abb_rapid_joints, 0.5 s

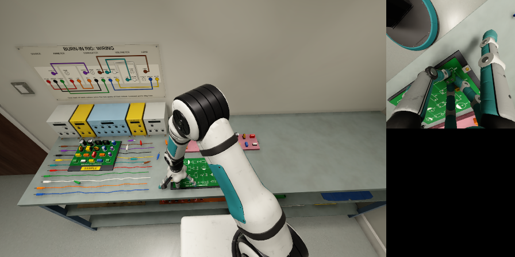R joints -35 44 119 -1 17 35, 414 248 46, 0 0 -100, 100 1 0, 10, tips 0 -14 146, 96 -31 143, 7 10 146, -7 10 146, -89 -29 145. Torso joints 828. Base. Camera 20 186 921, 66 -3 -75, -4 -100 0
MoveAbsJ [-35.0,43.8,118.9,-0.6,17.3,35.2], vmax, fine, tool0;
g_MoveTo 9.7;
Set_thumb [0.0,-13.7,146.3];
Set_index [95.8,-31.5,142.6];
Set_middle [7.0,10.3,146.2];
Set_ring [-7.1,10.1,146.4];
Set_little [-89.4,-29.0,145.4];
Set_torso [827.7];
Set_base [0.0,0.0,0.0];

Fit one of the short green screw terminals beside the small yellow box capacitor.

MoveAbsJ [-34.7,45.6,118.2,0.8,15.8,34.2], vmax, fine, tool0;
g_MoveTo 0.0;
Set_thumb [0.0,-1.8,139.0];
Set_index [99.8,-32.9,139.7];
Set_middle [2.0,1.4,140.9];
Set_ring [-1.5,0.8,140.2];
Set_little [-89.2,-28.8,145.5];
Set_base [0.0,0.1,0.0];
